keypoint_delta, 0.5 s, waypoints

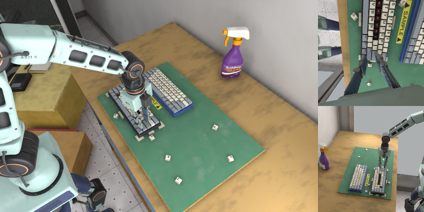R -121 709 514, 0 100 1, 60 -1 80, 30. Base. Camera 1754, -6 77 63, 100 8 0

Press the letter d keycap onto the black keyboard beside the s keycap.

R528527456491500509513500486 B500500500
